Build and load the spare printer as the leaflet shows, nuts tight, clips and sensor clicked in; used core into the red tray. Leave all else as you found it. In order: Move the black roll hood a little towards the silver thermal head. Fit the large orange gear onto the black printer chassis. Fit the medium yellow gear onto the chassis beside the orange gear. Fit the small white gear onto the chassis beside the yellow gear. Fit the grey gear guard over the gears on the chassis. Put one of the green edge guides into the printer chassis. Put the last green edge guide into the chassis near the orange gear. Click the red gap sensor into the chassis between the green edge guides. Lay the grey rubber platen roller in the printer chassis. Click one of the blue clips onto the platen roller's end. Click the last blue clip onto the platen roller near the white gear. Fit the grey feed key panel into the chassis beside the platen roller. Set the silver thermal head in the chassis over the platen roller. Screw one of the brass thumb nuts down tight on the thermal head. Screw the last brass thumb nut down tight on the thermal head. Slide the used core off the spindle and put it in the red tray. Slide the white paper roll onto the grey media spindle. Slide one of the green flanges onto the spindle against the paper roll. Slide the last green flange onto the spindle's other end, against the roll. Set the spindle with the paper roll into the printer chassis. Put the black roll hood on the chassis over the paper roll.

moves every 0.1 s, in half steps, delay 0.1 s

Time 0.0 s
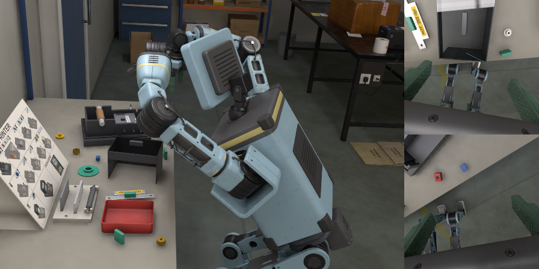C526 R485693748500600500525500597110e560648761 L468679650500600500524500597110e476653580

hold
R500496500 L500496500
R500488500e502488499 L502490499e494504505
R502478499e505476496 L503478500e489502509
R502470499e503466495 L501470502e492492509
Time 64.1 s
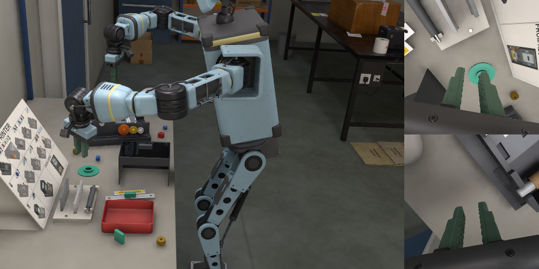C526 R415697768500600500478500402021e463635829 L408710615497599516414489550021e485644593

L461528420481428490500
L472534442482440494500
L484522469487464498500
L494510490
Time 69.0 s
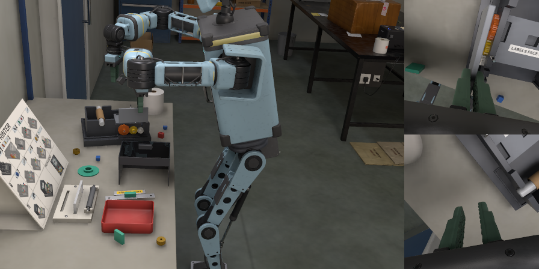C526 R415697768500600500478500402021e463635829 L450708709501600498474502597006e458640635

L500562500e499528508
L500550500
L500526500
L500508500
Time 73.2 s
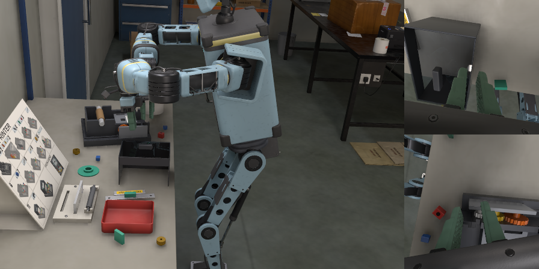C526 R460715707505598482415495447027e449649793 L449702654514598489508510599015e481635596

R568528410492534491500 L499498385497518490500
R562524418492530491500 L498498384497516490500
R549520434495524494500 L498500384497516490500
R529510463497514497500 L498500386497516490500e540498476
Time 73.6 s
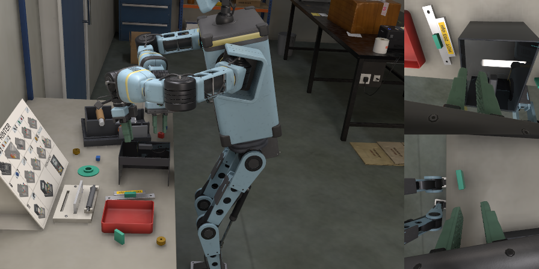C526 R475721688506597476405498469027e450657775 L449701629520597485521511597015e494636586

R510504487499506498500 L498500386497516490500
L496498385497518490500
R498498501 L498498384497518490500
L499498385498516488500
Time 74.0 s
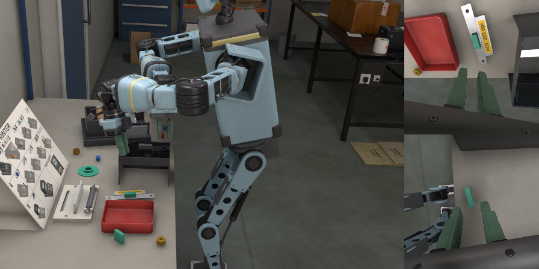C526 R478723683506597475403500476027e451660770 L448701604526595480534511594015e502637582

L499500385498516488500e512498495
L496500385498516488500e504496499
L495500386498516488500e498500501
L496514388498518488500e488506505
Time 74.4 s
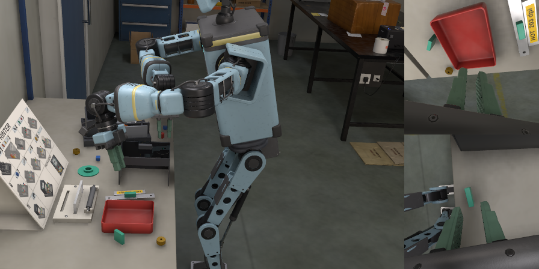C526 R478722683506597475403499476027e451659770 L448701578531592476545508589015e506637580

L497528392498518488500
R500500500 L498552405498518488500
L496576422498516488500
L496584449499512490500
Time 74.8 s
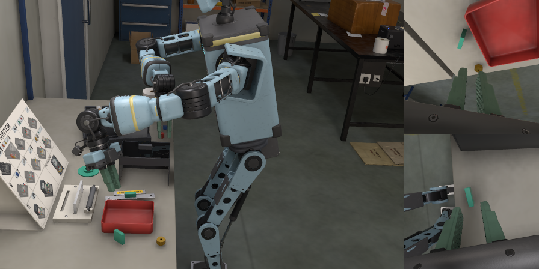C526 R478722683506597475403500476027e451659770 L448707555537589472556503583015e502640582

L496578474500510494500
L497548490499506498500
L497516497
hold
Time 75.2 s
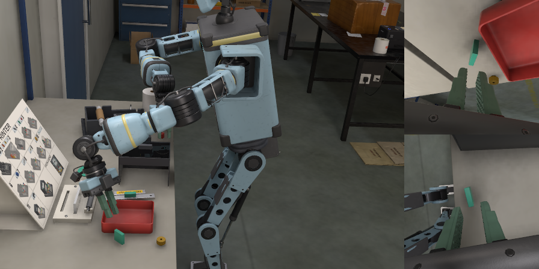C526 R478722683506597475403500476027e451660770 L448722547540586469562500579015e495647586

hold
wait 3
L498500501
hold
hold
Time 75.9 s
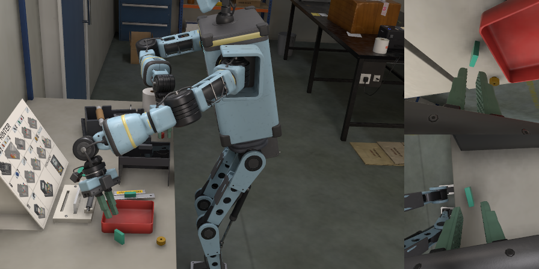C526 R478722683506597475403500476027e451660770 L448722547539587469562500579015e495647586

hold
R503522495
R508544491502498499500
R508550488
R504544489e508520488
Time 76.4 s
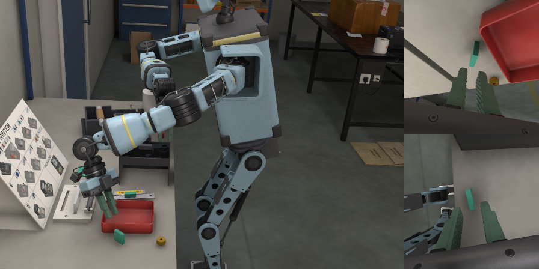C526 R479727682507597475403500475027e452662769 L448722547539586469562500579015e495647586

R503536492e505514490 L500500500
R503528495
R502514496
hold
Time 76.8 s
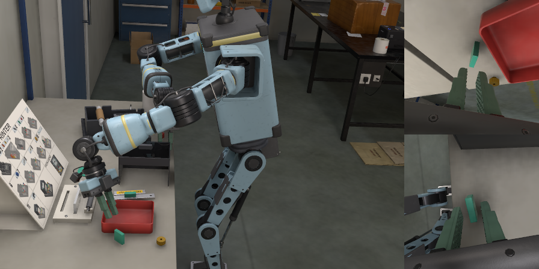C526 R480735680507597476403500475027e454666766 L448722547539586469562500579015e495647586

R500500500
hold
R501500502499500498473
hold
hold
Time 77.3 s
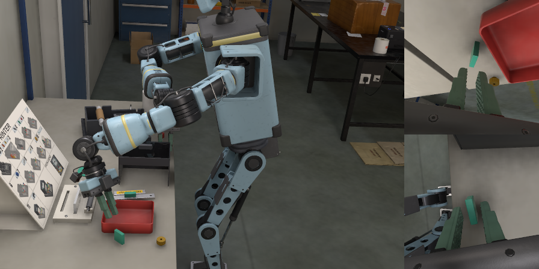C526 R480736680507597475403501475021e454667766 L448722547539587469562500579015e495647586

R500498500
hold
hold
R498494501
